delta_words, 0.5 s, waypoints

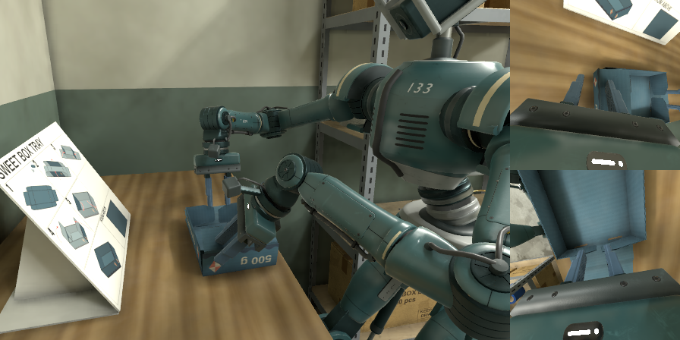R -92 348 891, 4 98 -18, -96 -1 -28, 34. L -60 336 622, -64 75 20, -5 -30 95, 40. Base. Camera 410, 0 29 96, 100 0 0

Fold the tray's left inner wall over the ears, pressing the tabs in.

R left 1 down 15 tipaway 0 close 1 L left 12 down 14 away 43 tipnear 3 ccw 2 tipright 1 close 3 B500500500
